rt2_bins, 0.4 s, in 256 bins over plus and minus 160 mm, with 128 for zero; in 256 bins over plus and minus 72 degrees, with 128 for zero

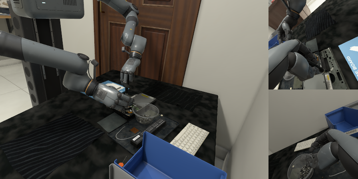R 546 -8 635, 30 81 -50, 94 -34 1, 9, tips 17 29 123, 25 64 125, 6 44 75, -13 40 67. L 412 150 612, 1 3 -100, -23 97 3, 8, tips 16 -34 123, 24 -58 124, 6 -58 124, -14 -43 56. Base. Camera 883 -469 960, -50 74 -44, 81 59 7

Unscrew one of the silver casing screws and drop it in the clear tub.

0 128 128 128 128 128 128 233 128 128 128 128 128 128 128 128 128 128 128 128 129 131 128 128 127 204 255 128 128 128 128 128 128 128 128 128 128 128 128 128 128 128
